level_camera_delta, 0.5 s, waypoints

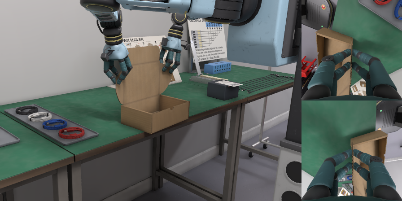R 74 246 1357, -20 97 -15, 53 -2 -85, 0, tips 18 -4 131, 19 8 131, -19 8 130, -19 -5 130. L -106 245 1143, 10 97 24, -94 1 34, 0, tips 18 6 131, 19 -7 131, -19 -7 130, -19 5 130. Base. Camera 426, 1 27 96, 100 -3 0

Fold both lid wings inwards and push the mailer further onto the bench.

R506501478501574499500t500522486i500466477m500469479r500530479 L523500499498428499501t500478487i500532477m500532478r500472480
